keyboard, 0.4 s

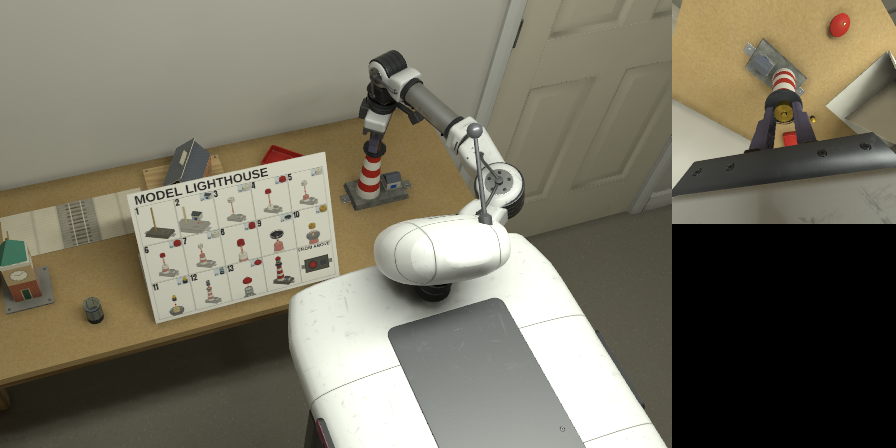R 191 1362 1278, -1 100 0, -30 0 -95, 24. Base. Camera 1548, 6 79 61, 100 -7 0

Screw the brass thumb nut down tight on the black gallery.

> s1 e12 x10
